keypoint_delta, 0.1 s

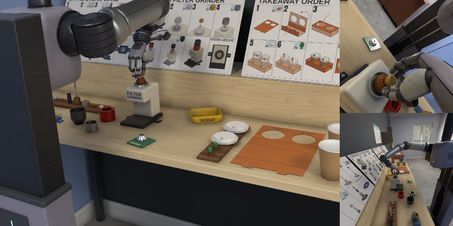R -127 426 1561, 0 100 1, -41 1 -91, 28, tips 12 19 104, 20 59 105, 5 60 105, -8 34 55. Base. Camera 603, -2 35 94, 100 5 0

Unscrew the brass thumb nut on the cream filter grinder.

R501500501518500473479499521t500500500i500500500m500499500r500500500 B500500500
